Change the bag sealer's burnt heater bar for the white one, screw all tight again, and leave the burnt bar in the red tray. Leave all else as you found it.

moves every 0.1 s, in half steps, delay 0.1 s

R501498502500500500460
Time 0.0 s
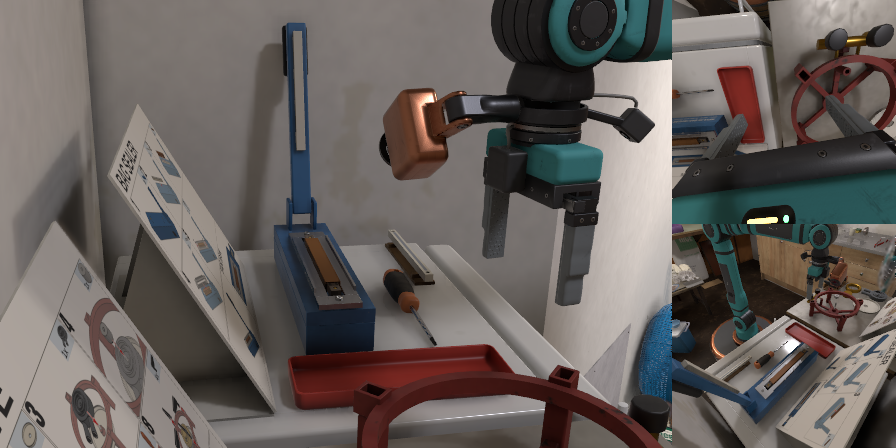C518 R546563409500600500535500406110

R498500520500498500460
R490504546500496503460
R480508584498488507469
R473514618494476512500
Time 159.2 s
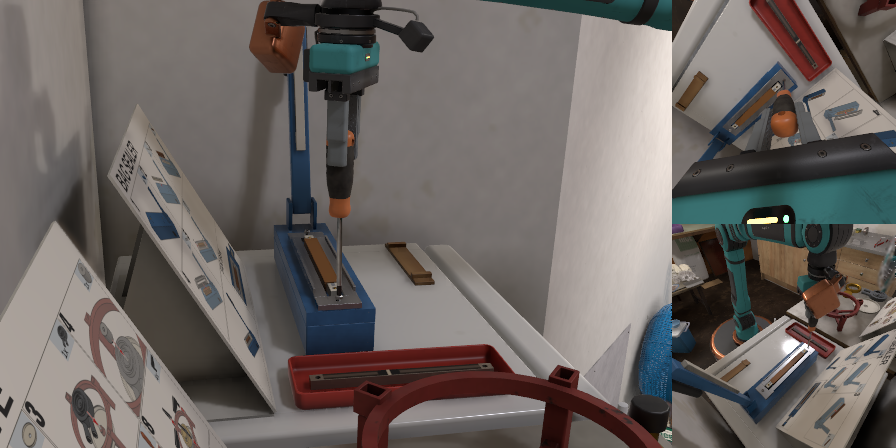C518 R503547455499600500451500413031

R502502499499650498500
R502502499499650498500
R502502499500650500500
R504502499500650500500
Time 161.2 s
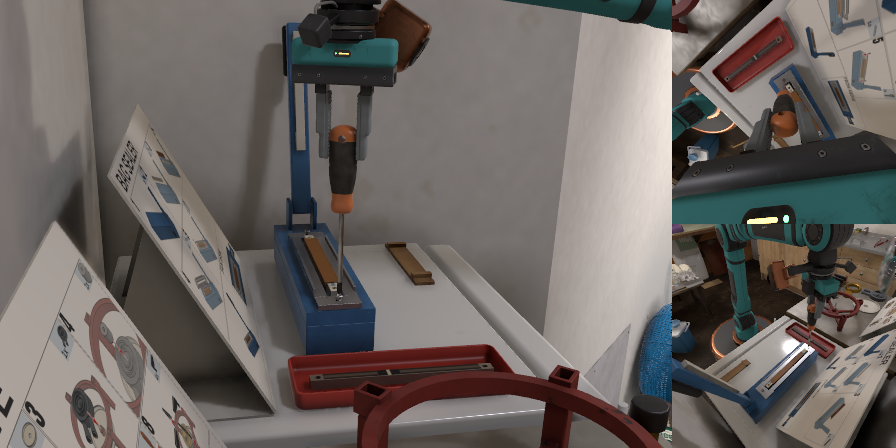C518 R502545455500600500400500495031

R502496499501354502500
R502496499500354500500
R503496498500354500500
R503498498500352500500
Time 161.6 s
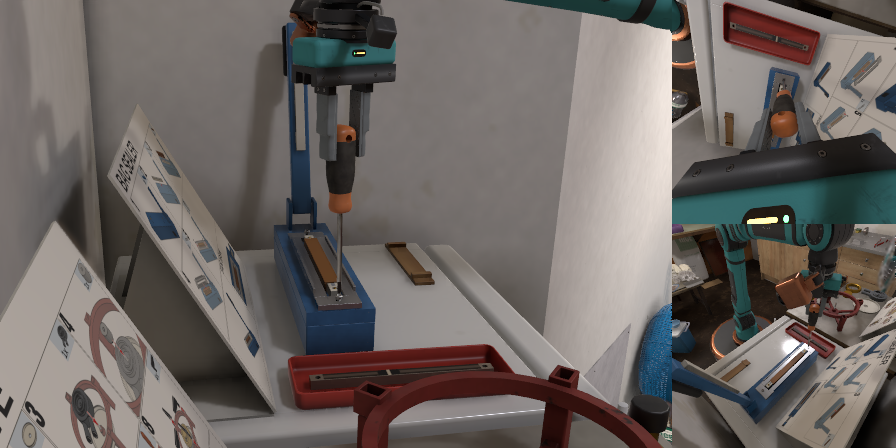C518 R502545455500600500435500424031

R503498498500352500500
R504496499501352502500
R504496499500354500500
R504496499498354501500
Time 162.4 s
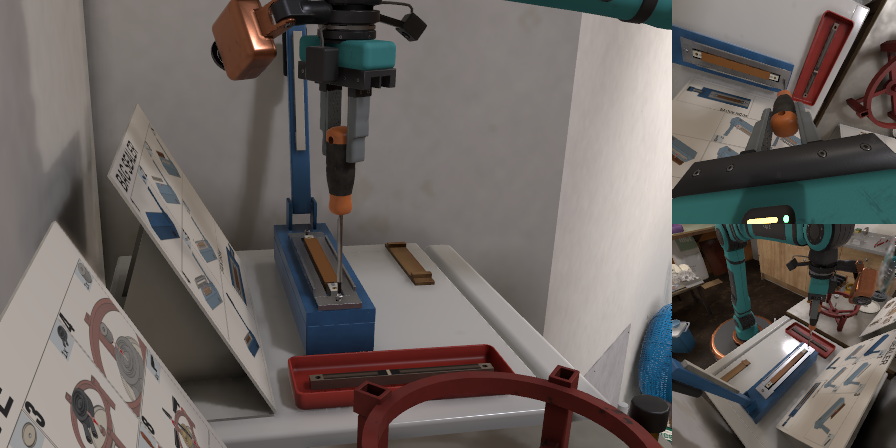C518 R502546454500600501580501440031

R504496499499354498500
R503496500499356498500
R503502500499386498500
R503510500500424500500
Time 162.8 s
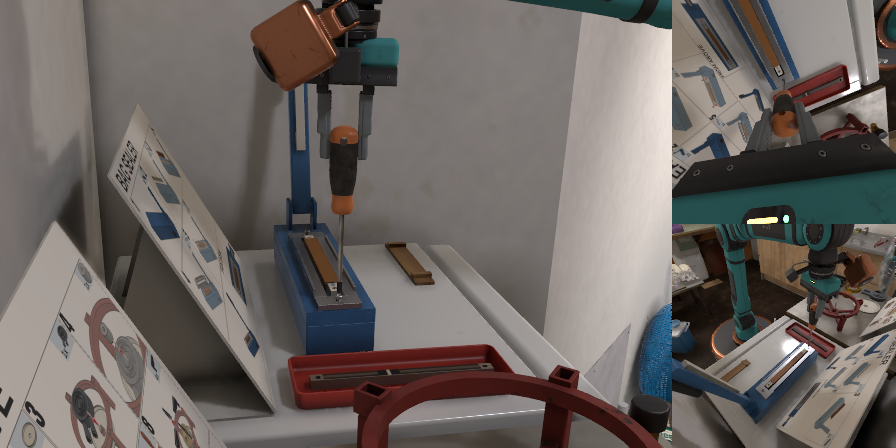C518 R503546454500600500599500514031

R504510499500462500500
hold
hold
R502502499
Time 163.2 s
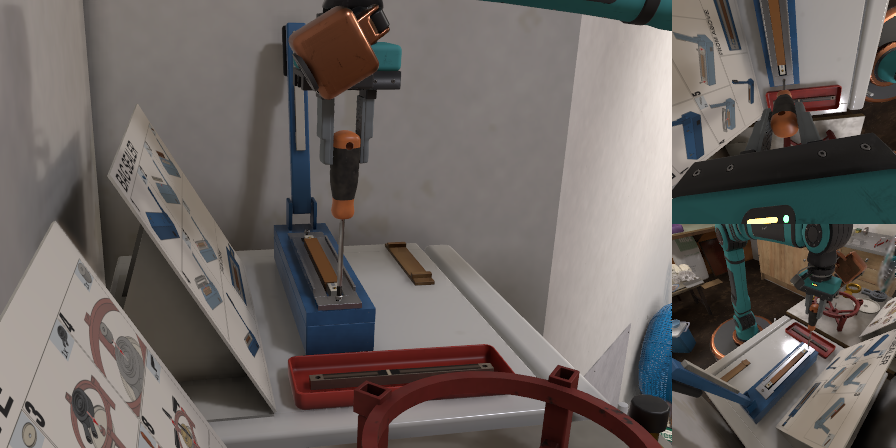C518 R503547454500600500595500531031

hold
hold
R502502499500546500500
R502502499500592500500
R502502499500630500500
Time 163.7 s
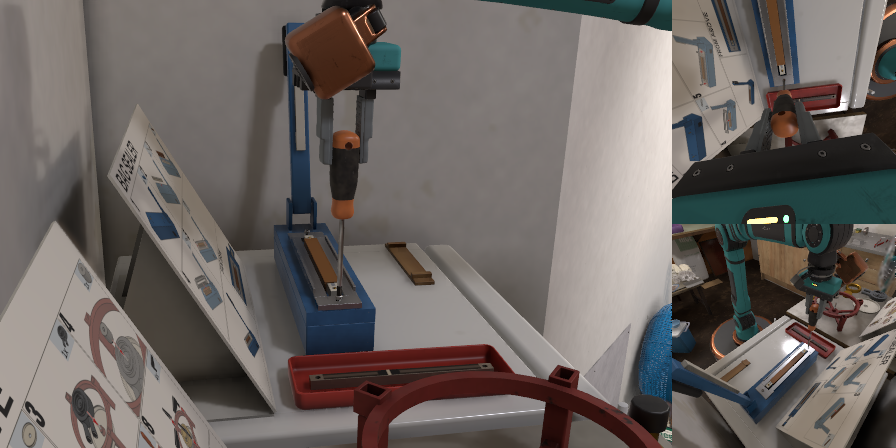C518 R503547454500600500599500513031

R502502499500644500500
R502502499500648500500
R503502500500650500500
R503502500500650500500
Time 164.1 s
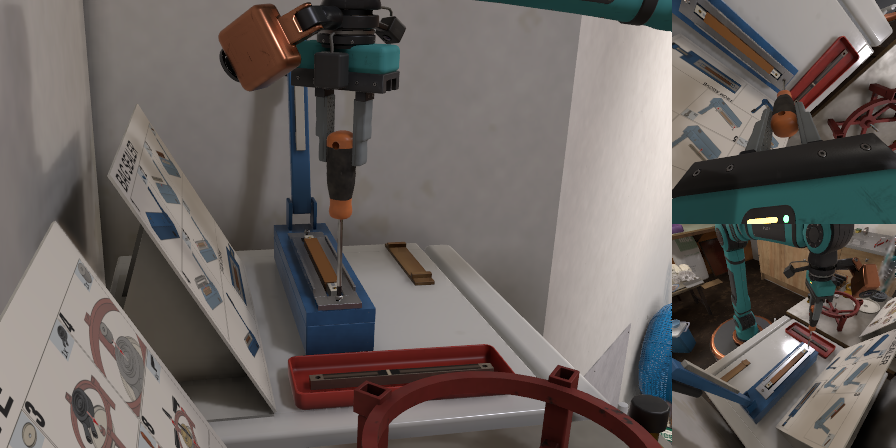C518 R502547454500600500579500439031

R503502500500650500500
R503502500500650500500
R503502500500648500500
R503502500500648500500
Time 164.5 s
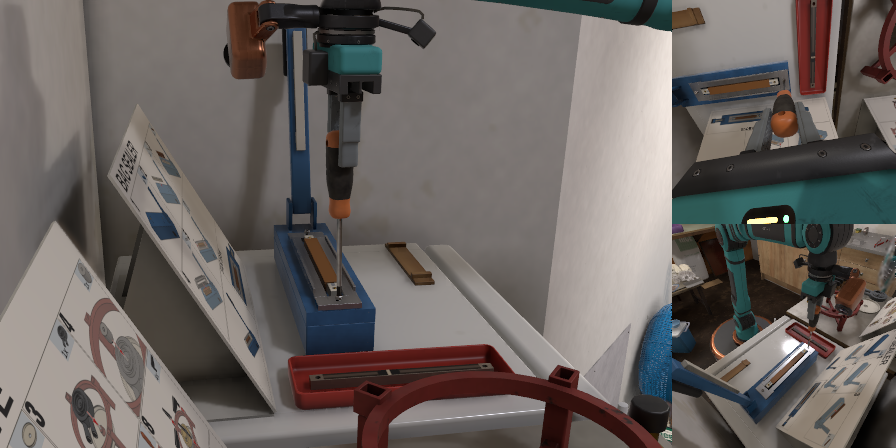C518 R502547455500600500509500400031

R503502500500648500500
R502502499500650500500
R502502499500650500500
R502502499500650500500
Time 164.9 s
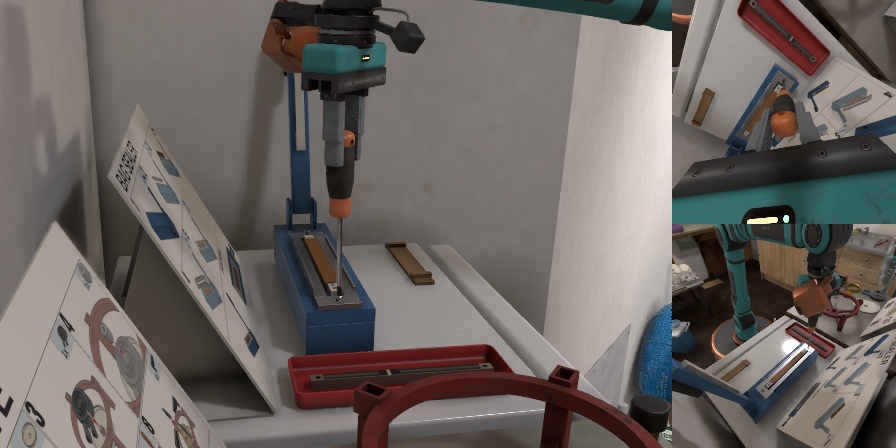C518 R503547455500600500434500425031

R503502500500650500500
R503502500500650500500
R503502500500650500500
R504502499500648500500
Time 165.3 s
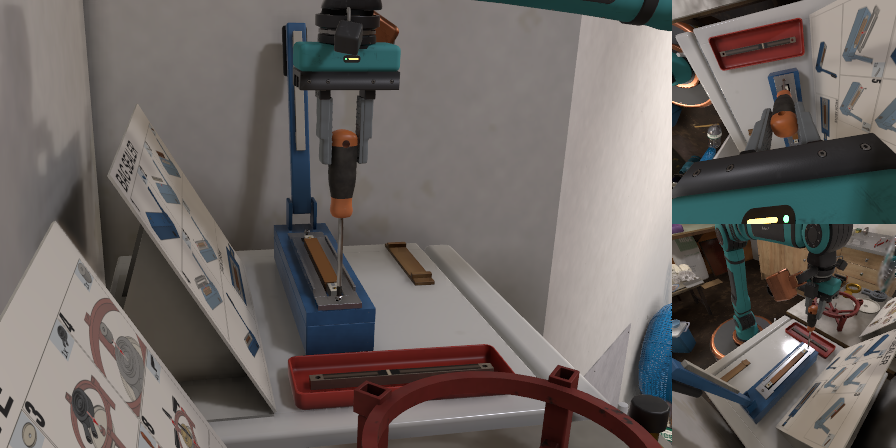C518 R503547455500600500400500497031

R503502498500648500500
R503502498500648500500
R502502499499650498500
R503500500497646500500
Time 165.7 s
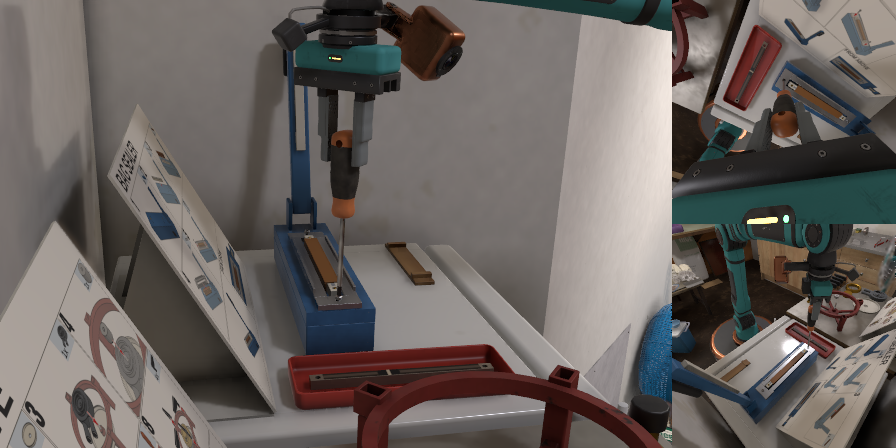C518 R503547454500600501429499570031

R503496500497614500500
R503488500500570500500
R502488499500496500500
R503488500500430500500
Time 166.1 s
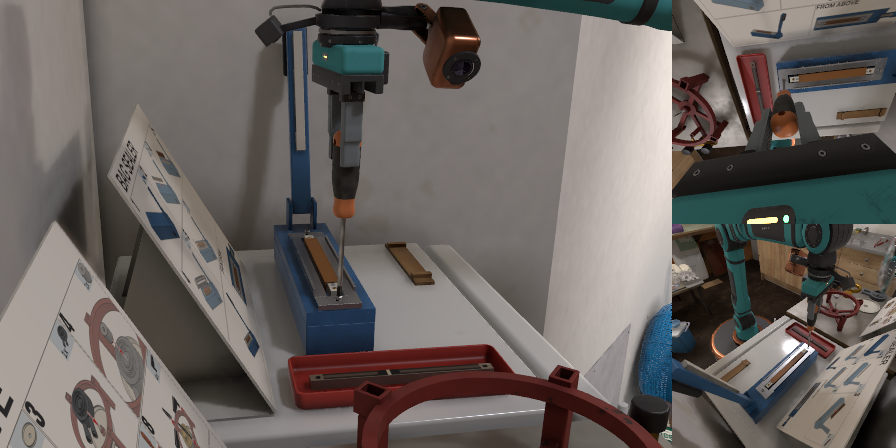C518 R503546455500600500469500595031

R503492500500380500500
R503496500500360500500
R502496499501354502500
R502498499501354502500
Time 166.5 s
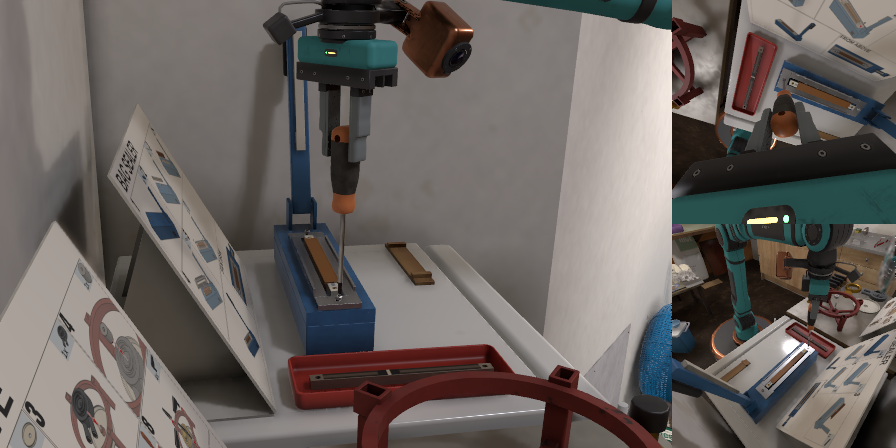C518 R503546455500600499415501553031

R502496499501354502500
R502496499501354502500
R502496499501354502500
R502496499501352502500
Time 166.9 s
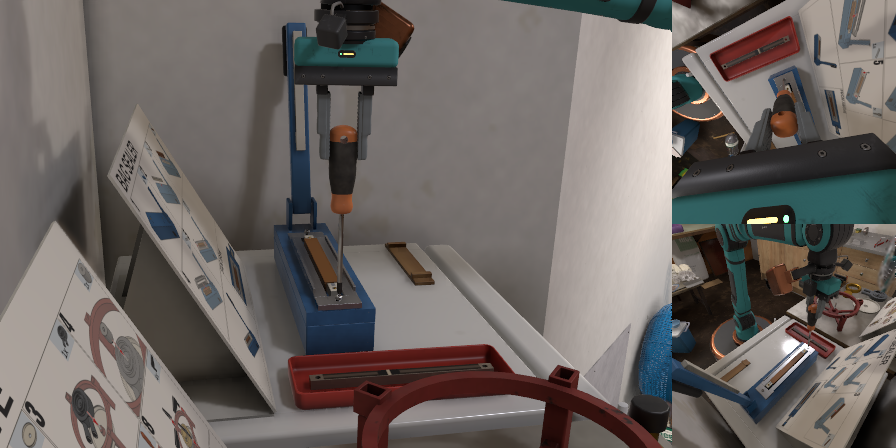C518 R502546455500600500403500475031

R502496499501352502500
R502496499500352500500
R502498499500354500500
R503498498500354500500
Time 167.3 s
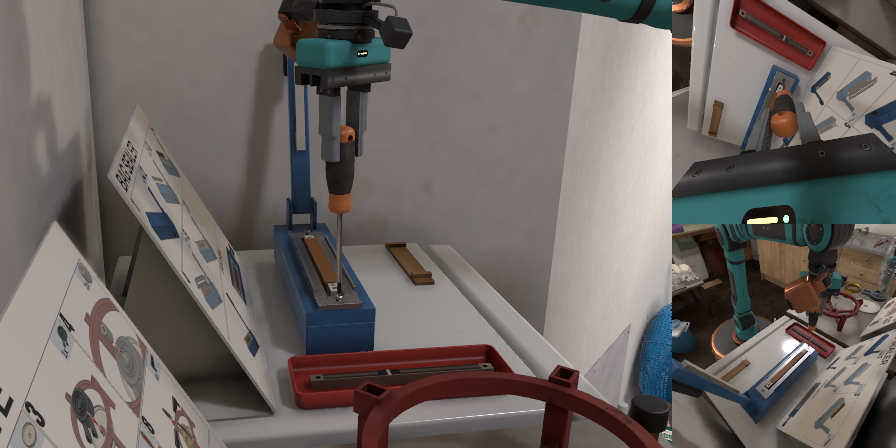C518 R502546455500600500452500412031

R504498499500354500500
R504496499500352500500
R503496498500352500500
R503496498498354501500
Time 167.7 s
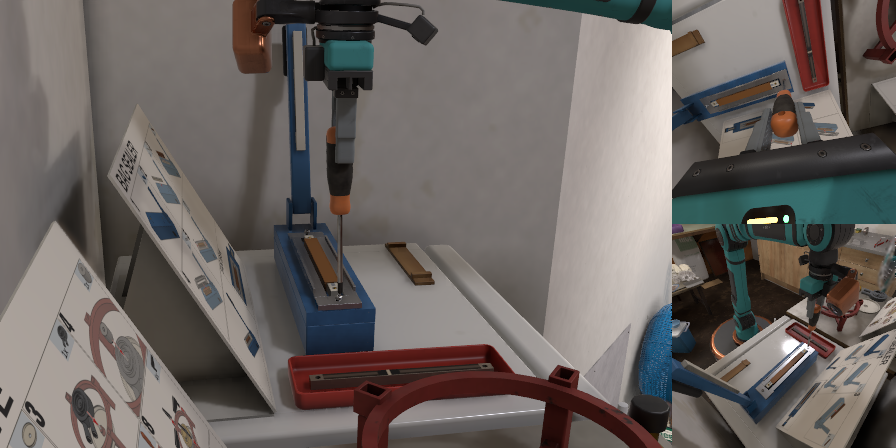C518 R502546454501600501531500405031

R503496498498354501500
R504496499498354501500
R503498500500352500500
R503498500500352500500
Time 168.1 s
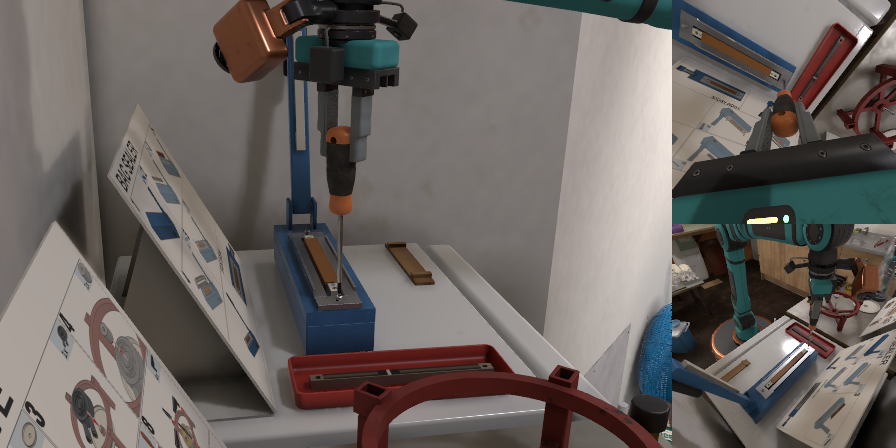C518 R503546454500600500590500457031

R502498499500356500500
R504502499500386500500
R504508499500424500500
R504510499
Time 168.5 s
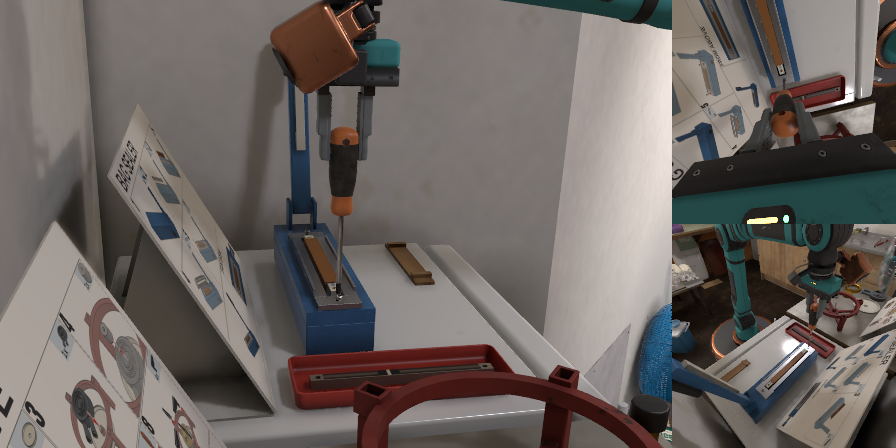C518 R503546454500600500597501524031

hold
R502502499500496500500
hold
hold
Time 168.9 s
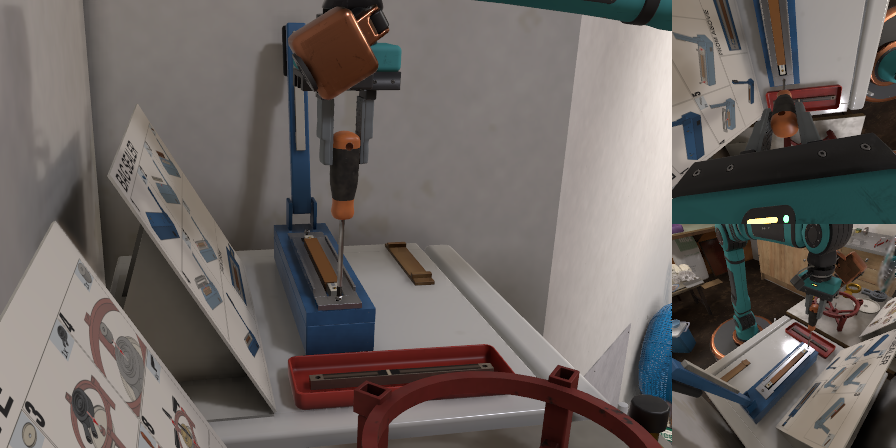C518 R503547454500600500595500530031

hold
R502502499500546500500
R502502499500590500500
R502502499500630500500
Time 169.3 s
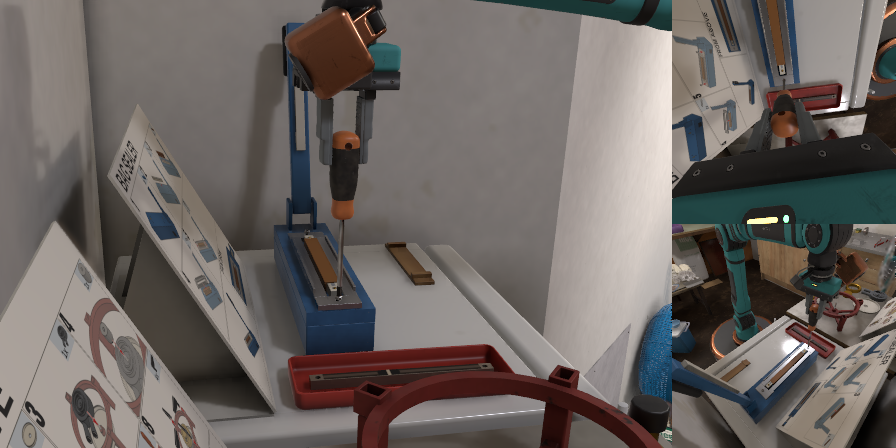C518 R503547454500600500599500513031

R502502499500644500500
R502502499500648500500
R503502500500650500500
R503502500500650500500
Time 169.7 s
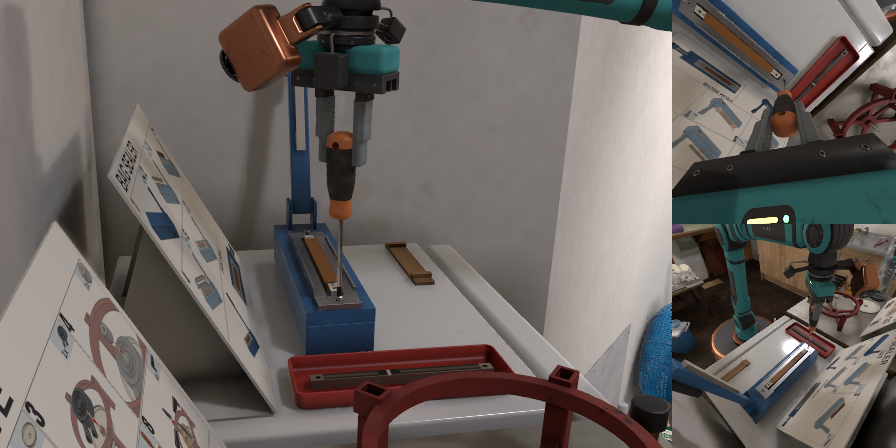C518 R502547454500600500579500439031

R503502500500650500500
R503502500500650500500
R503502500500648500500
R503502500500648500500
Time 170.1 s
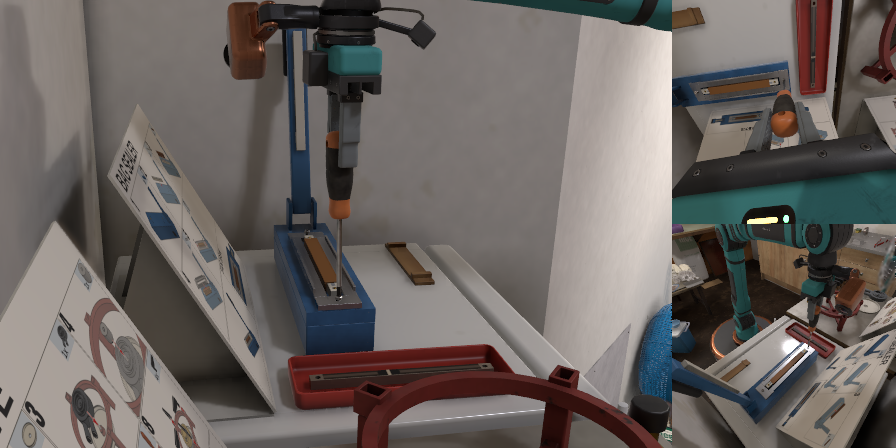C518 R502547455500600500509500400031

R503502500500648500500
R502502499500650500500
R502502499500650500500
R502502499500650500500
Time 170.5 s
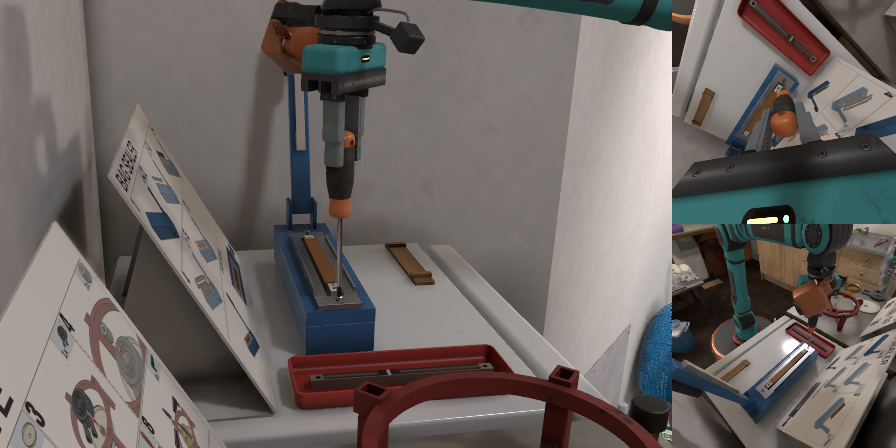C518 R502547455500600500434500425031

R503502500500650500500
R504502499500650500500
R504502499500650500500
R504502499500648500500
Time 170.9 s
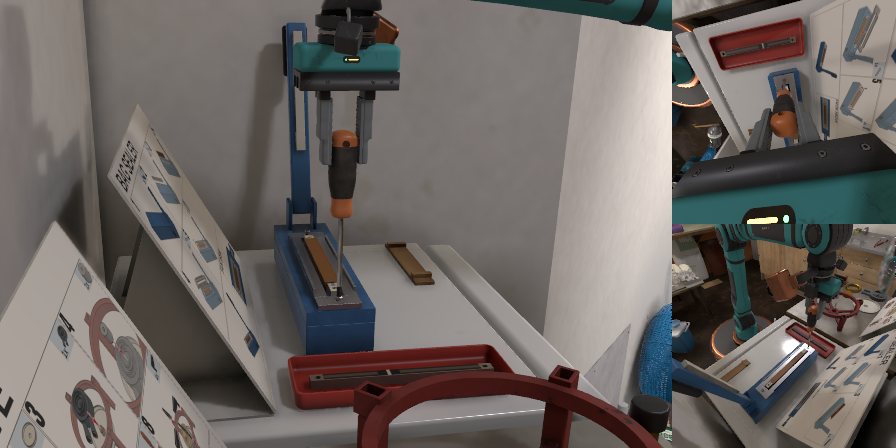C518 R503547455500600500400500497031

R502502499499648498500
R502502499499648498500
R502502499499650498500
R503500498500646500500
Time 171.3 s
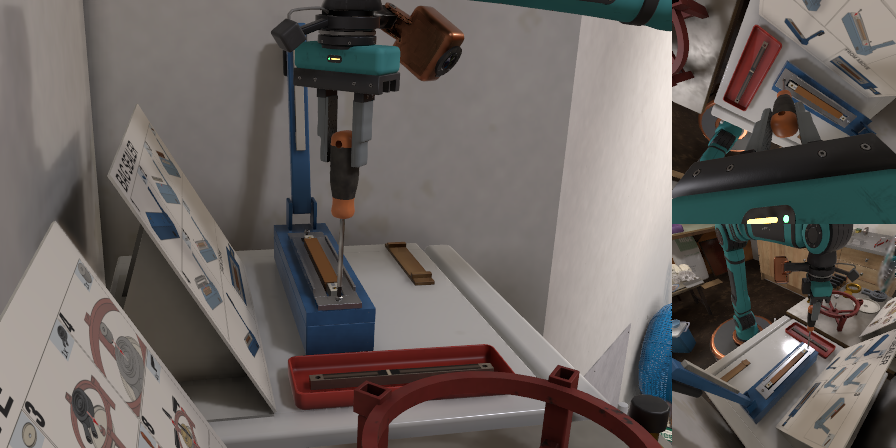C518 R503547455500600500429500570031

R504494499500614500500
R504488499500570500500
R503486500498496501500
R503488500500430500500
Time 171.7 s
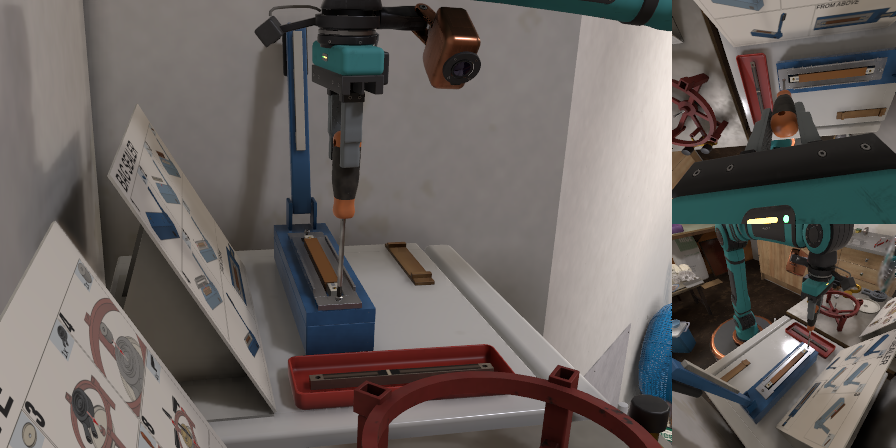C518 R503546454500600500469500595031

R503494500500382500500
R503496500500360500500
R502498499501354502500
R502496499501352502500
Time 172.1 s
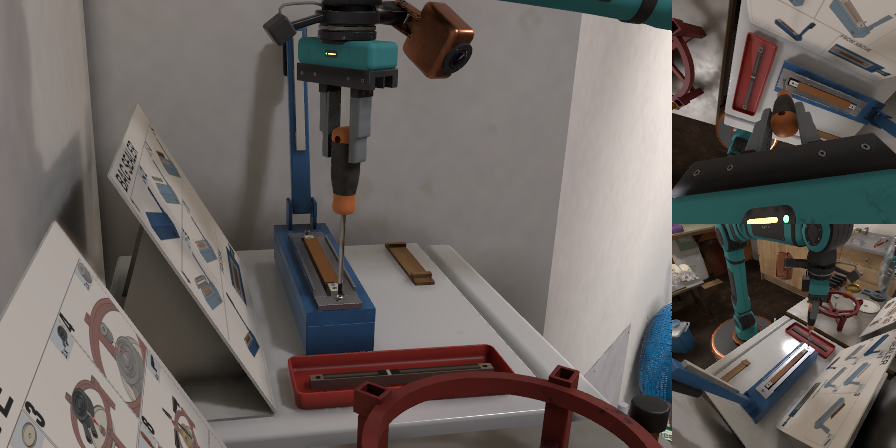C518 R503546455500600499415501553031

R502496499501354502500
R500496500501354502500
R500498500501354502500
R502498499501352502500
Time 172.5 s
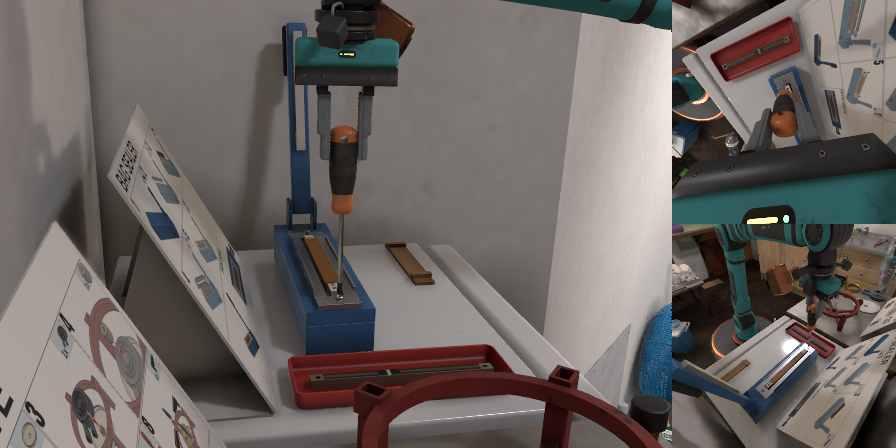C518 R502546455500600500403500475031

R502498499501352502500
R503496498500352500500
R502496499500354500500
R502496499500354500500
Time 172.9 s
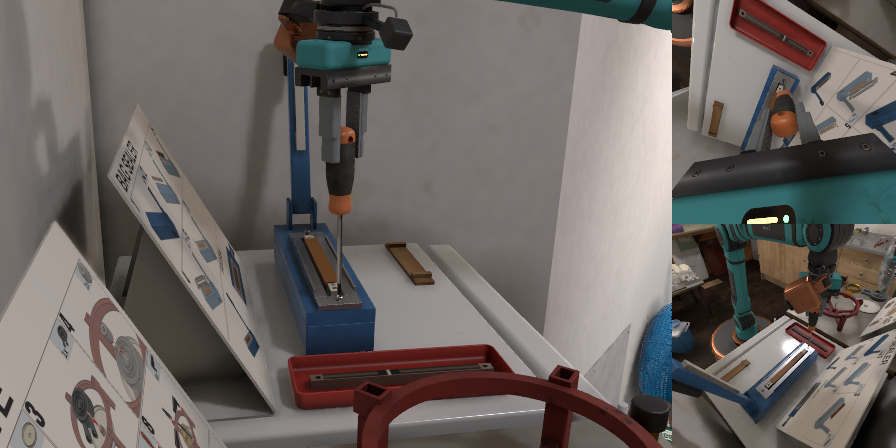C518 R502546455500600500452500412031

R502496499500354500500
R504496499500352500500
R504496499498352501500
R504496499498352501500
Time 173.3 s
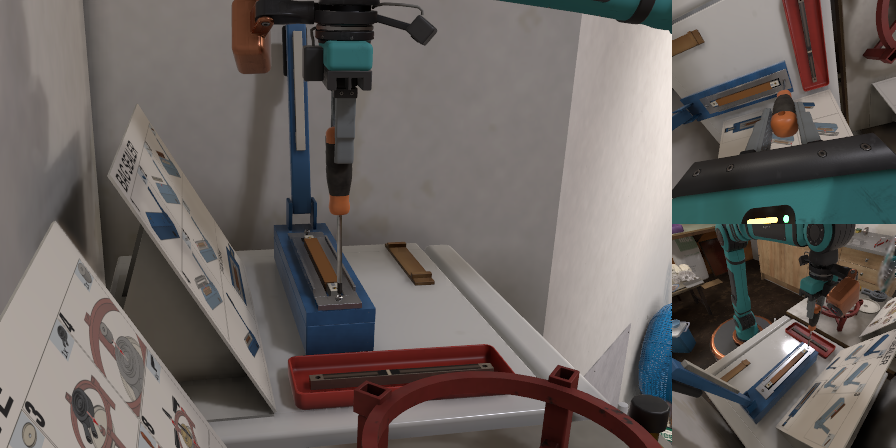C518 R502546454501600500531500405031

R503496498498354501500
R503498498500354500500
R503498498500354500500
R503498498500352500500
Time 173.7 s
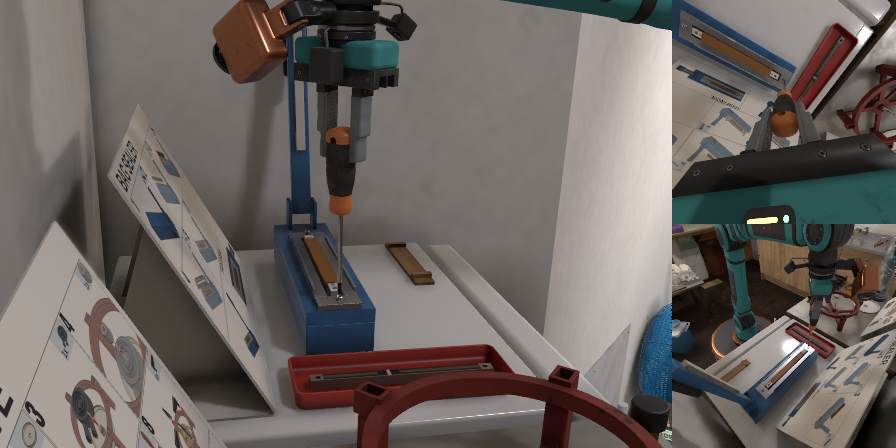C518 R502546454500600500590500457031

R504498499500356500500
R503502500500384500500
R503510500500424500500
R503510500500462500500
